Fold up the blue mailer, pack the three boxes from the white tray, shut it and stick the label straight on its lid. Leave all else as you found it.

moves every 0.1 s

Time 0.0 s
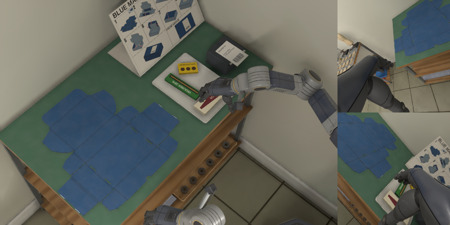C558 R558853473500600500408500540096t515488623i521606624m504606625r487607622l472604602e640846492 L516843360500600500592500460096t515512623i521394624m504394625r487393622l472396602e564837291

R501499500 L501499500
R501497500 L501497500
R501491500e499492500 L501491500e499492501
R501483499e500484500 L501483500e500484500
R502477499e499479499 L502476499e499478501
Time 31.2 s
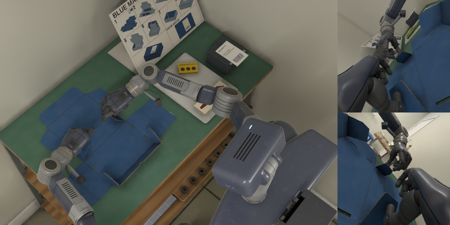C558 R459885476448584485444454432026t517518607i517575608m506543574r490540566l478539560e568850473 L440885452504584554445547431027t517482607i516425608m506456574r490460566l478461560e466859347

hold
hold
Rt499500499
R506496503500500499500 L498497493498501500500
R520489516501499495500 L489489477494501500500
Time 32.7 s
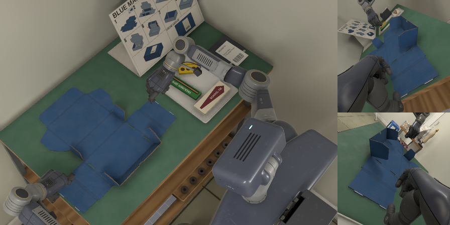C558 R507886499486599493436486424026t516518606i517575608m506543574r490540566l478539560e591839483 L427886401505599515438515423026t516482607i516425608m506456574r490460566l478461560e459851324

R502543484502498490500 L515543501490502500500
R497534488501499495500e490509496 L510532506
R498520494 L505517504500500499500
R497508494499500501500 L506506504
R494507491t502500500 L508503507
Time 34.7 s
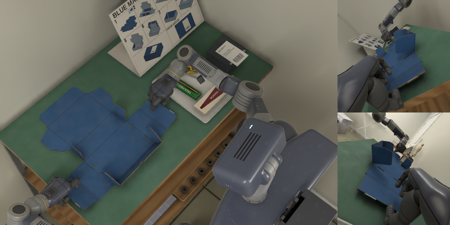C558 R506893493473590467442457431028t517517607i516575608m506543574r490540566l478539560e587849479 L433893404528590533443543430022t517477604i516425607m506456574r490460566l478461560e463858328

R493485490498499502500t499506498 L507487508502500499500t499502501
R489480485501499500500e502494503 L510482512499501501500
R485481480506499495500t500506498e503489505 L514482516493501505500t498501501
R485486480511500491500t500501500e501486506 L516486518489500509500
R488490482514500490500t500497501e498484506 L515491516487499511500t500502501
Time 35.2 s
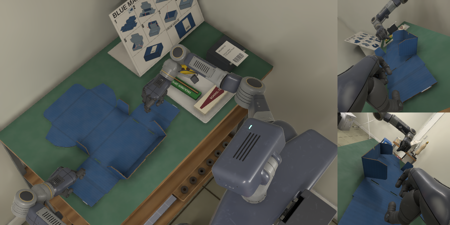C558 R500886487480595475440468427022t516523605i516575608m506543574r490540566l478539560e588845481 L437886410521594525440533427024t515479605i516425607m506456574r490460566l478461560e462856327

R489502483514500489500e492486504 L514503515486500512500t501502501e494489505
R490518486514500489500t500497501e487490501 L511517513486500512500e495491508
R492526490515500489500 L508526510486500511500
R495528493514500489500 L505527506486500511500
R499520496510500492500 L504520503490500509500
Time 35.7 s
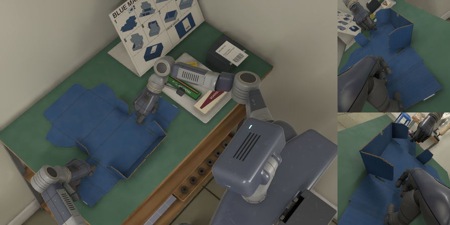C558 R496895481501600501436502423026t516519606i516575608m506543574r490540566l478539560e582840482 L442895415500600498436499423026t516481606i516424607m506456574r490460566l478461560e460853332

R501509498 L502510500497500504500
R500498498500500501500 L502499500502500499500
R499489497497500503500 L502488501503500497500
R498483496497500503500 L503483502503500498500
R498482496 L504482503
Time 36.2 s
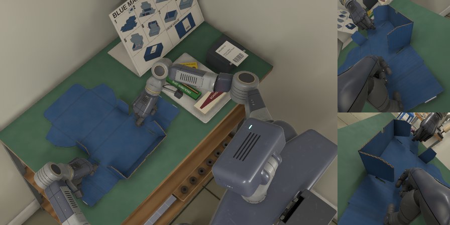C558 R495894480502600502436502423026t516519606i516575608m506543574r490540566l478539560e582839482 L442894416499600499436498423026t516481606i516424607m506456574r490460566l478461560e460853332

R497482494501500499500e495488502 L506482504499500501500
R495481491503500497500e491484502 L507481507496500502500
R495485492504500497500e491487501 L506485507496500503500
R498493495e494494500
hold
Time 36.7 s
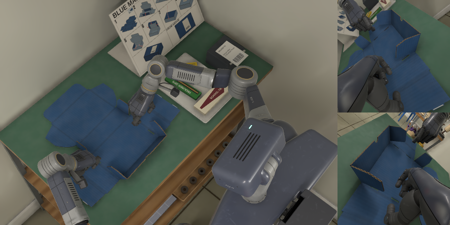C558 R493886477505600506437508423026t516519606i516575608m506543574r490540566l478539560e580833483 L445886419496600494437493423026t516481606i516424607m506456574r490460566l478461560e458848335

L501500499
hold
R510499496499499501500 L496498494501500499500
R527499490497498502500 L487496484502500498500e498497491
R529505480497498503500 L480495476503500498500e498496487
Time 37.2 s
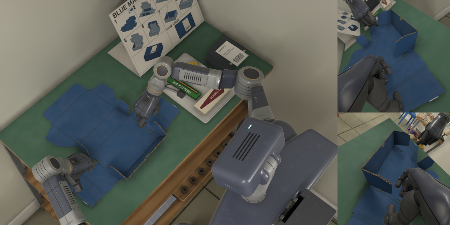C558 R498886475503600504438505422026t516519606i516575608m506543574r490540566l478539560e586835483 L442886416497600496437495423026t516481606i516424607m506456574r490460566l478461560e458848333

R515515469497498503500 L478495474503501498500e499497488
R501517468497498502500 L479500476503501497500e500498491
R494510477 L480507478503500497500
R491502485 L487516485503500498500
R491499487 L498525495503501498500
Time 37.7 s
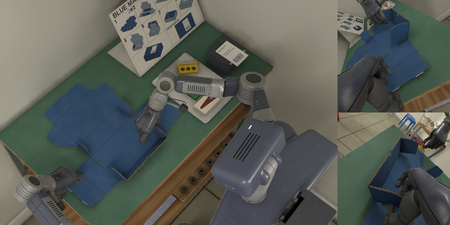C558 R498892462500600501439501421026t516518606i516575608m506543574r490540566l478539560e589841482 L431890404502600502436503423026t516481606i516424607m506456574r490460566l478461560e458849327

R495498494 L504523501502501498500
R500498506e498496501 L504511502
R501493524499501500500e498493502
R496484542499502501500e491489502
R500484552498502502500e492489502
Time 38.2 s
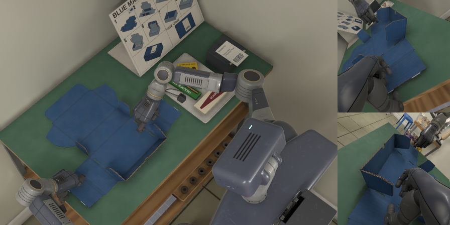C558 R496887474499600499438499422026t516518606i516575608m506543574r490540566l478539560e586838483 L432894405504600503435505424026t516481606i516424607m506456574r490460566l478461560e459852328

R514493554498502502500
R527507550499502501500
R533522544499502501500
R527523531499502501500
R513513513
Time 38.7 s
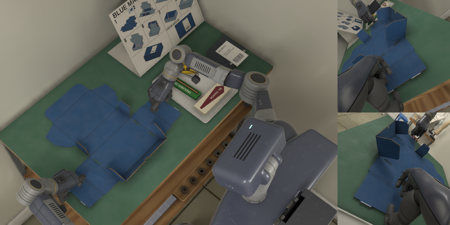C558 R509894496497600496435495424026t516518606i516575608m506543574r490540566l478539560e591841482 L433894405504600503435505424026t516481606i516424607m506456574r490460566l478461560e459852328

Re497498501
hold
hold
R501499499
L502502499498499502500
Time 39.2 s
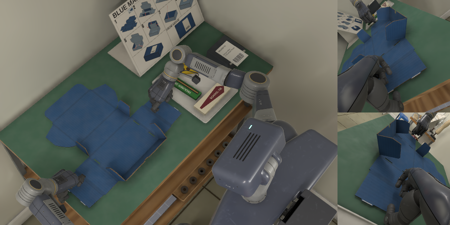C558 R509894496497600496435495424026t516518606i516575608m506543574r490540566l478539560e591840483 L432894405504600503435505424026t516481606i516424607m506456574r490460566l478461560e459852328

L503507498494499506500
L503511498493499506500
L502510499496499503500
L500507498
L497503495
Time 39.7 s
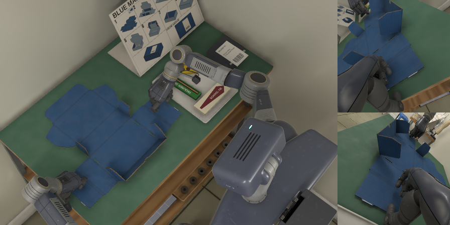C558 R509894496497600496435495424026t516518606i516575608m506543574r490540566l478539560e592840483 L433899404497600496437495423026t516481606i516424607m506456574r490460566l478461560e460853327

L495501492
L494501490i500501501
L495499492
L498494495
L503492500502500499500i500501501e498496498
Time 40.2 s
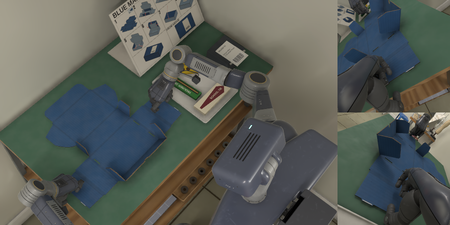C558 R509894496497600496435495424026t516518606i516575608m506543574r490540566l478539560e592840483 L430897401498600496437496423026t516481606i516425608m506456574r490460566l478461560e460852326

L509495505506500496500
L510498505507500495500
L505500503504500497500i500499499
hold
L501499500
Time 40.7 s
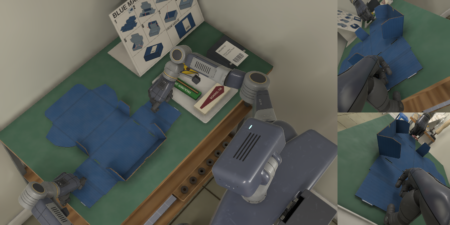C558 R509894496497600496435495424026t516518606i516575608m506543574r490540566l478539560e592840483 L433897403503600503437504423026t516481606i516425607m506456574r490460566l478461560e461854325

hold
L501499499
R494498507501500501500
R483495520503500503500
R473496524505499503500
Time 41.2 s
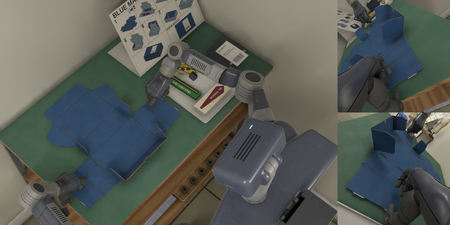C558 R506893500495600498435496424026t516518606i516575608m506543574r490540566l478539560e587839482 L433897403503600503437504423026t516481606i516424607m506456574r490460566l478461560e461854325

R466501519506499503500
R463507508507499503500
R462513497507500504500
R469513490505500503500e473500489
R481507487
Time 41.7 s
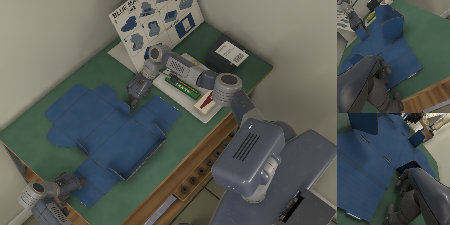C558 R486898503490599508436500423026t516518606i516575608m506543574r490540566l478539560e567837478 L433897403503600503437504423026t516481606i516424607m506456574r490460566l478461560e461854325

R489500488
R492500487
R492500487
R492500486
R493499489i500501500
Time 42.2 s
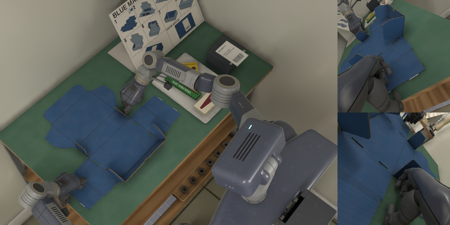C558 R480899497490599509436500423026t516518606i516575608m506543574r490540566l478539560e565838477 L433897403503600503437504423026t516481606i516424607m506456574r490460566l478461560e461854325

R497499494
hold
hold
hold
hold
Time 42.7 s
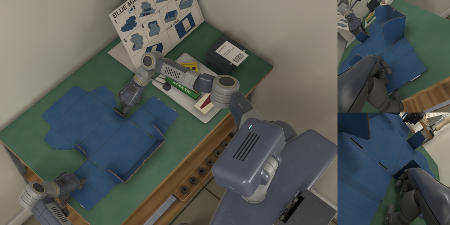C558 R480898496490599509436500423026t516518606i516576608m506543574r490540566l478539560e565838476 L433897403503600503437504423026t516481606i516424607m506456574r490460566l478461560e461854325

R499499496 L502500499
R498499494 L503500498500499500500
R498499495 L504501498
R502499500i500499500 L504501498500499500500
R512494510499499499500 L503501499500499500500
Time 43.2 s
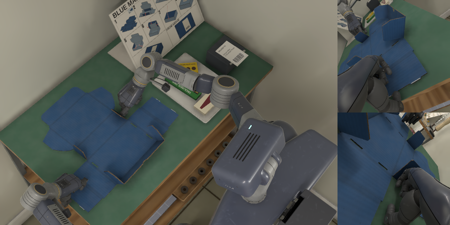C558 R479898496490599508437500423026t516518606i516575608m506543574r490540566l478539560e564838476 L434897403503600503438504422026t516481606i516424607m506456574r490460566l478461560e461855324

R524488521497499498500 L503500499500498500500
R531487522496499498500
R535490517496499497500e513493507
R537497504496499497500e528500509
R538503491496499497500e537508510
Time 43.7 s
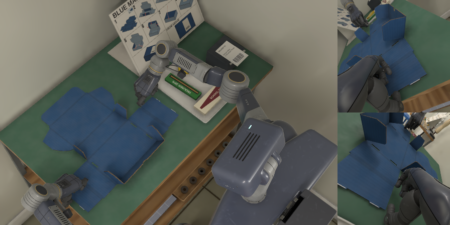C558 R497894503494600501438497422026t516518606i516575608m506543574r490540566l478539560e573836480 L435898403503600503439504421026t516481606i516424607m506456574r490460566l478461560e462856323

R537507484496499497500e538512507
R533507483496499497500e533512503
R520504488e518507501
R507501495
hold
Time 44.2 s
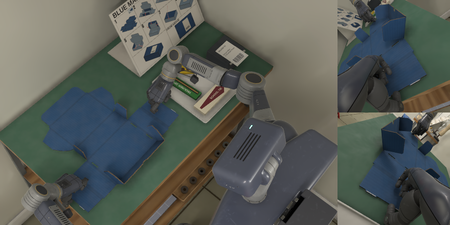C558 R508897497497600497439496421026t516518606i516575608m506543574r490540566l478539560e588841482 L435898403503600503439504421026t516481606i516424607m506456574r490460566l478461560e462856323

hold
R501507498499500501500 L501505500502501499500
R502513498498501502500 L502509500503501498500
R500510496 L503507502
R497506494 L504504504
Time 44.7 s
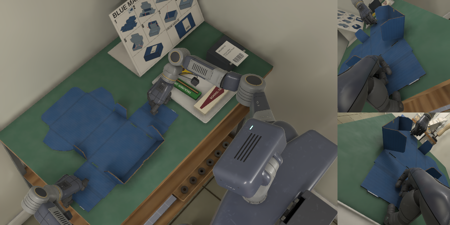C558 R508899496496600496438494422025t515518606i516574607m506543574r490540566l478539560e588843482 L436899403504600506438507422026t516481606i516424607m506456574r490460566l478461560e462857324

R495506492i500501501 L505504506
R495505492i500502501 L505504505
R496505493t501501500 L505504505
Ri499503501
R497506494
Rt501503499 Lt499497499
Rt501504499
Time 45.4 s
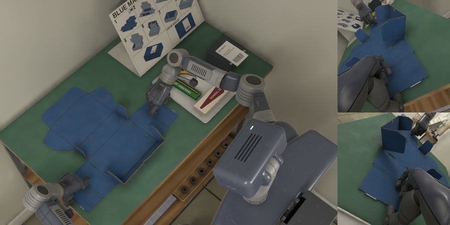C558 R507899495496600496438495422028t516516607i516575607m506543574r490540566l478539560e588843481 L436899404504600505439506421028t517484607i516424607m506456574r490460566l478461560e462857324

R497504494498499500500 L505503504t499496499
R498502494497499501500t501505499 L505502504501500498500
R498499495495499504500 L505499504505500496500t499495499
R499496495491499506500 L505496503508501493500
R499493495488500509500t500506498i500499499 L504493502512501491500t499494498
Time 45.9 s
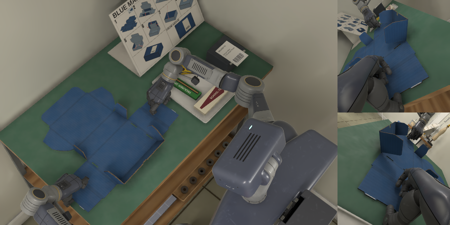C558 R507898495491599487439484423029t517516608i516577608m506543574r490540566l478539560e587844481 L436898405510599512439516422029t517485608i516424607m506456574r490460566l478461560e463858324

R499490496486500511500 L503491502515500489500t499493498
R499488496484499513500t499507497 L503488501516500488500t499492497
R499488496484499513500t499508497i500499500 L504488501516501488500t499492496
R498492495490499508500e490501498 L504493503511501492500t499492496e501501504
R497497494496499503500t500507497
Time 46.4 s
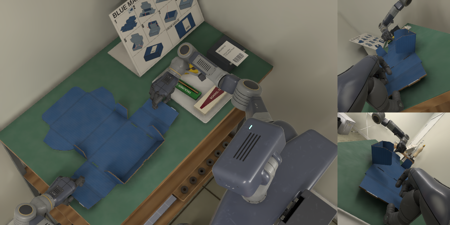C558 R507893495473590467444457429025t517519606i516575607m506543574r490540566l478539560e585848479 L436893405527590534445544429025t516480605i516424607m506456574r490460566l478461560e465861324

Lt500496499
Rt500505498
Rt500503499 L505501504t500498500
R496499494t499502499 L505500504
R496492491499500501500t499502500 L506493507501501499500t499498500
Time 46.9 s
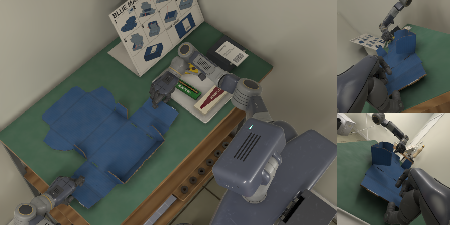C558 R507892495473590466444457430023t517521605i516575607m506543574r490540566l478539560e585847479 L436892405527590534445544429025t516480606i516424607m506456574r490460566l478461560e465861324

R494483488t498501500 L508484510501502499500t500498500
R490481484504500497500t499501500 L512481515496501503500t499498500
R486484480509500493500t499501500 L516484519490501507500
R485491478512499490500e501486505 L517491521487501510500
R485500479514499489500t500500501 L516501520486500511500
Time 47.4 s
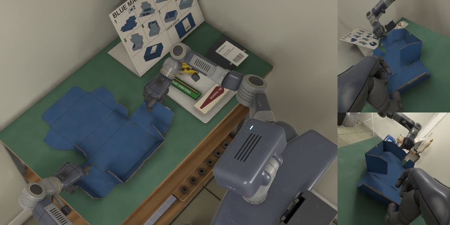C558 R502885487484597479440474425023t515521605i516575607m506543574r490540566l478539560e589843481 L442885412517596520440526425025t516480606i516424607m506456574r490460566l478461560e462857326

R487512483515500489500t500499501 L514514517486500511500
R490522486515500489500 L512523512485500511500t500499501
R494526490515500489500t500499501 L509527508486500511500e496493511
R496525492513500490500 L505525505487500511500t500499500
R498516494507500495500t501500500 L504516503
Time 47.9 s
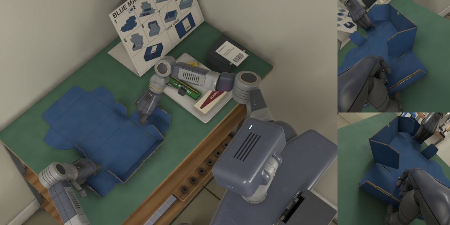C558 R499896484504600504437506422026t515518607i516575607m506543574r490540566l478539560e584840482 L445896416497600495438494422026t515481607i516424607m506456574r490460566l478461560e460853331

L503506502499500501500
R499497496498500502500 L503497502502500498500t501499500
R498490495496500503500e500498501 L503490503503500498500
R497484494t501502499 L504484504503500498500
R496481493 L506481504501500500500t500498499
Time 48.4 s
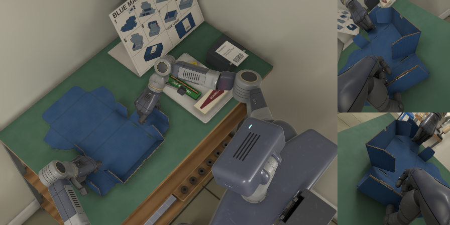C558 R498892482501600502437502422027t517517607i516575607m506543574r490540566l478539560e584838482 L446892418499600498438498422027t517482607i516424607m506456574r490460566l478461560e460853332

R495481491502499499500 L508480506498500502500
R494482489504499497500 L508481508496500503500
R495487492503500497500 L506488506
R498495496501500499500t499503498 Lt500497499
L502499501
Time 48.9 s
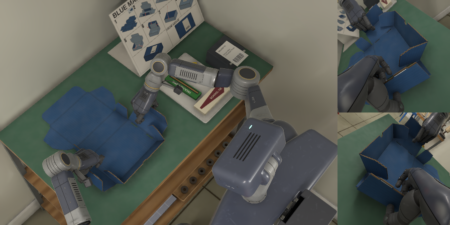C558 R496886480505600506438508422026t517518607i516575607m506543574r490540566l478539560e582834483 L448886420496600494438493422027t517482607i516424607m506456574r490460566l478461560e458849335

R500499498 Ll501500500
Rt500503499
Rl501500500
hold
R495496493504500497500t499502499l501500499 L506495505496500503500t499496499
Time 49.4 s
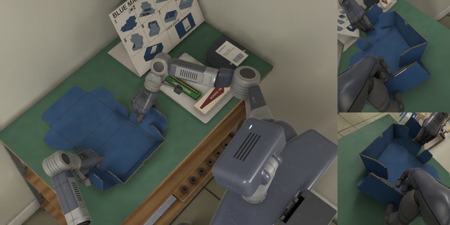C558 R496886480505600507437509422025t517519606i516575607m506543574r490540566l479539560e582834483 L448886420495600493438492422027t517482607i516424607m506456574r490460566l479461560e458849335

R490490485510500492500e478478499 L511490512490500508500
R486489480514499489500 L515489517486501511500t499496498e493472531
R485492479514499489500l500499500 L516492519486501511500
R489496484510500493500t500502499 L512496514490500508500
hold
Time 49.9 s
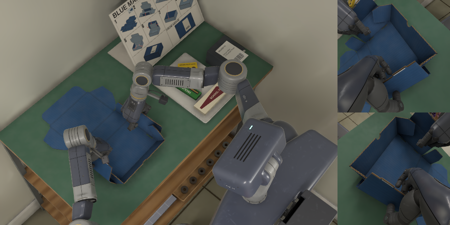C558 R490881473521594527441535427026t517519606i516575607m506543574r490540566l479539559e569822481 L453881427478594473441466427025t517480606i516424607m506456574r490460566l479461559e456837348

R506505507496500503500 L495505493504499497500t500498499
R517509520489500508500t501502499l501500501 L485510479511500491500
R522504527486501511500t501501500 L480504472514500488500t501499500
R522491527485501512500e533516506 L480491471515500488500t500500501
R518472521484500512500t500499501e524505504 L485472477516500488500t501502501
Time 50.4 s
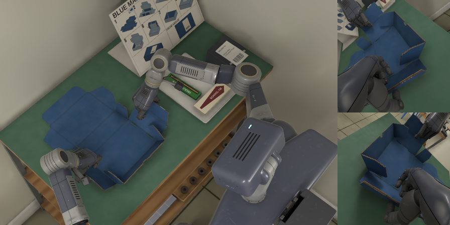C558 R499881483505600506437508422024t518520606i516575607m506543574r490540567l479539560e582830484 L445881416496600494438493422024t517479606i516424607m506456574r490460566l479461560e457846334

R511456512485500512500t498498501e515499503 L491456486516500488500t499502501e499496484
R505463505490500508500e506498501 L496464493510500492500t499502501
R503484501495500503500e500500500 L498484498504500497500
R501498500e497499500 L500498500
R500501500500500500500e497499500
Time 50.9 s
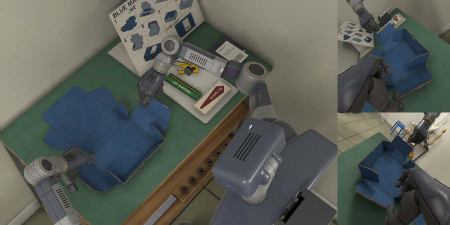C558 R500869485495600493438492422026t516518607i516575607m506543574r490540567l479539560e587830485 L444869415506600507438509422026t516481607i516424607m506456574r490460566l479461560e456844329

hold
hold
Li500500501
Lt501503505i500496508m500500506
Lt501511514i501485516m499493526
Lt500522516i503476515m499467545
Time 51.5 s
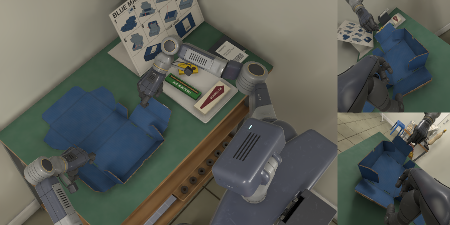C558 R500869485495600494438492422026t516518607i516575607m506543574r490540567l479539560e587830485 L444869415505600507438509422040t517489617i516413621m505454593r490460566l479461560e456845329

R501499499 Lt497525511i506480509m500445542
Lt501519503i505490502m501451522
Lt499509500i504495500m501468505
Lt500504499m501486499
hold
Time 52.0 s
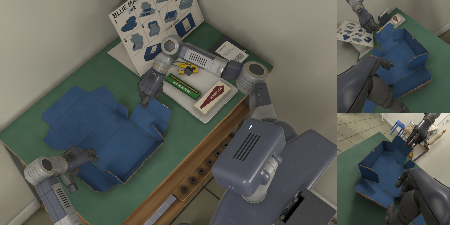C558 R500869485495600494438492422026t516518607i516575607m506543574r490540567l479539560e587830485 L444869415505600507438509422096t516511623i523395625m506396626r490460566l479461560e456845329

hold
Rt501499503i500503505m500500503 Lm500499500
Rt501492512i501512514m499504520
Rt501481516i503522516m499525542
Rt499474512i504524510m500550545
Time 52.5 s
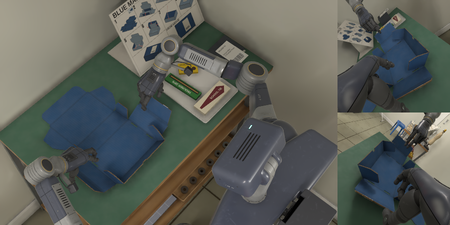C558 R500869485495600494438492422055t517505621i518594624m505555608r490540567l479539560e587830485 L444869415505600507438509422096t516512623i523397625m507393625r490460566l479461560e456845329

Rt500479505i506516503m501557528
Rt499488500i505506500m501535508
Rt499496500i503502500m501518500
Rt498498500
hold
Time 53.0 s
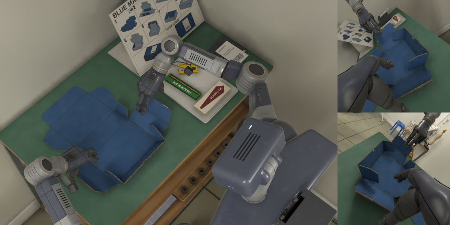C558 R500869485495600494438492422096t515488623i523606624m506606625r490540567l479539560e587830485 L444869415505600507438509422096t516512623i523397625m507393625r490460566l479461560e456845329

hold
R488493480503500501500t500510501i500491501m500494500 L494494516502499505500t499490501i501505500m500507500
R475486461506500502500t500517502i500485501m500488500 L487489533505499511500t499483501i501511500m500513500
R469483454508500503500t500516501i500487500m500489500e481487499 L485487539506500513500m500513500
R469485454508500504500t500513500i500489500m500488500e480484498 L484489539507500513500t500487500i500506498m500513500
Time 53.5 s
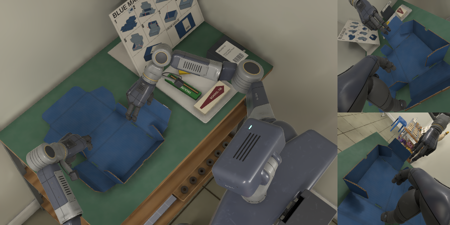C558 R489864470492600503438497422073t515504625i523591625m506594625r490540567l479539560e583827484 L438865429491599513437505422074t515496624i524408626m506407625r490460566l479461560e455841337

R469492454507500504500t500512500i500488500m500488500e475490495 L485494540507499513500t500486500i500508499m500512500
R470503457507500503500t500514500i500487500m500488500e473495493 L488503538507499513500t500485500i500512500m500512500
R476524469507500503500t500513500i500488500m500488500e477506493 L494521528507499513500t500487500i500513500m500512500
R483541482507500504500t500510500i500488500m500488500e486517494 L500534518507499513500t500496500i500512500m500512500
R492545492t500509500i500489500m500488500e495521496 L502524508t500499500i500505500m500505500
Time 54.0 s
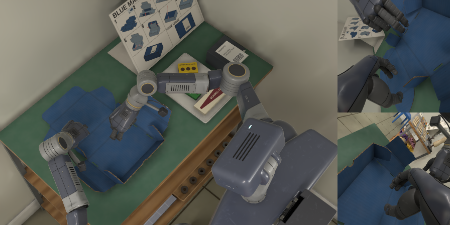C558 R475875454487598515438504422036t515522625i523571625m506575626r490540567l479539560e572827482 L433874445470592525438500422040t515480624i524425625m506426625r490460566l479461560e457842345

R499541497t500502500i500495500m500489500e500520497 L502508502502500503500t500499500i500505500m500505500
R502539500t500503500i500496500m500494500 Lt500498500i500504500m500502500
R501536500t500502499m500499499r500500499 L502499499t501495499m500503499l500500499
R501523500t501510498i500494499m500497498r500500498l500500498 Lt500498500m500501500l500499500
Rt500502500i500499500m500498500r500500499l499500500 Lt500494499i499503499m500503499r500500499l500500499
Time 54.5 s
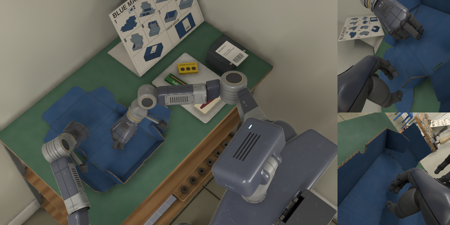C558 R475892454486598515438503422020t516530623i523564625m506566624r490540565l479539559e572837480 L433874445468591525438500422033t515477624i524429625m506429625r490459566l479461559e457844344

Rt500505499i500498499m500496499r500500498l500500499 Lt500502500i499500500m500499500r500501500l500500501
Rt499497501i500503500m500501501r500500501l500500501 Lt500502500i500499500
Lt500503501m500499501r500500501
Lm500500501
R501502499 L500505499t500496500i500504500m500504500
